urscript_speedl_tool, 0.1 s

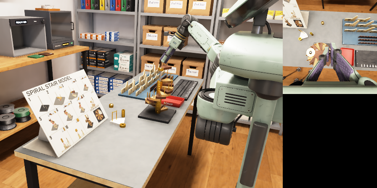R 141 286 1387, -48 86 16, 32 0 95, 3. Base. Camera 604, 1 34 94, 100 -4 0

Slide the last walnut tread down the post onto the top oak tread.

speedl(in_tool([-0.010, 0.000, 0.018, 0.00, 0.00, 0.00]), a=5)
rq_move(255)
set_base([0.000, 0.000, 0.00])
